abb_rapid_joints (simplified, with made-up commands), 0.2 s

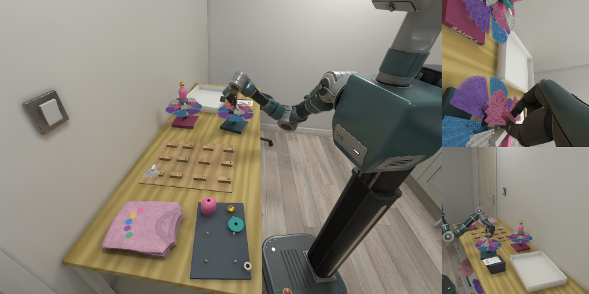R joints 0 42 30 112 -7 -108 13, 334 -589 166, -40 -33 -85, 57 -82 5, 0, tips 16 37 124, 17 57 125, 7 45 63, -10 43 56, -22 42 51. Torso joints 706. Base. Camera 526 435 634, -10 -79 -60, -99 11 2
MoveAbsJ [0.3,41.5,29.9,112.4,-6.6,-107.5,13.2], v10, fine, tool0;
g_MoveTo 0.0;
Set_thumb [15.6,37.4,124.0];
Set_index [16.7,57.3,125.3];
Set_middle [6.8,45.3,62.6];
Set_ring [-10.4,43.2,55.8];
Set_little [-21.9,41.6,50.9];
Set_torso [705.8];
Set_base [0.0,0.0,0.0];

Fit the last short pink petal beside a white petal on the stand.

MoveAbsJ [0.4,41.8,28.8,112.1,-6.9,-107.7,13.0], v30, fine, tool0;
Set_thumb [17.3,49.4,120.0];
Set_index [17.9,46.8,121.6];
Set_middle [6.8,44.8,62.8];
Set_ring [-10.7,42.8,55.8];
Set_little [-21.1,40.8,51.6];
